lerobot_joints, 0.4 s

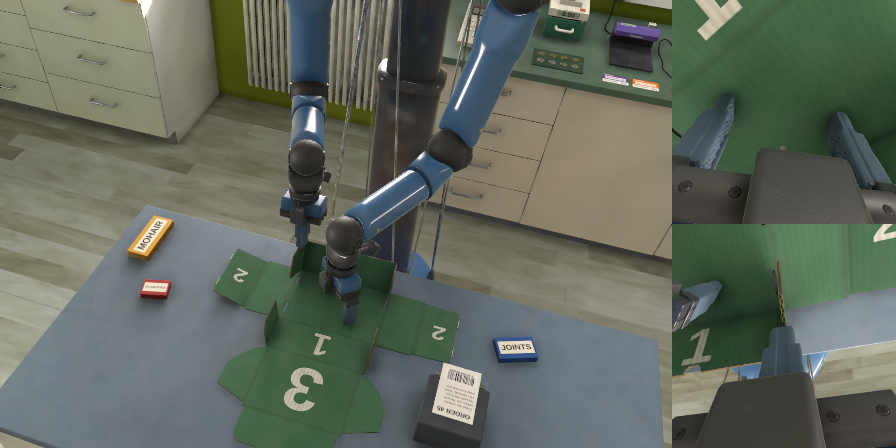R joints -19 -11 115 -2 -97 19, 379 -123 96, 14 0 -99, -1 -100 0, 0. L joints -30 15 72 0 -86 -16, 461 -4 15, 0 0 -100, -71 -70 0, 88. Torso joints 770. Base. Camera 1298 213 1133, -68 -19 -71, -31 95 4
{"right_j1.pos": -18.5, "right_j2.pos": -10.6, "right_j3.pos": 115.3, "right_j4.pos": -2.3, "right_j5.pos": -97.4, "right_j6.pos": 18.5, "right_grip.pos": 0, "left_j1.pos": -29.8, "left_j2.pos": 14.7, "left_j3.pos": 71.8, "left_j4.pos": 0.1, "left_j5.pos": -86.5, "left_j6.pos": -15.6, "left_grip.pos": 94, "t1.pos": 770.5, "forward.pos": 0.0, "left.pos": 0.0, "turn_left.pos": 0.0}

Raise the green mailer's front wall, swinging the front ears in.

{"right_j1.pos": -15.4, "right_j2.pos": -2.2, "right_j3.pos": 105.0, "right_j4.pos": -2.3, "right_j5.pos": -93.7, "right_j6.pos": 15.4, "right_grip.pos": 0, "left_j1.pos": -29.8, "left_j2.pos": 14.9, "left_j3.pos": 69.2, "left_j4.pos": 0.0, "left_j5.pos": -84.3, "left_j6.pos": -15.6, "left_grip.pos": 95, "t1.pos": 769.3, "forward.pos": 0.0, "left.pos": 0.2, "turn_left.pos": 0.0}
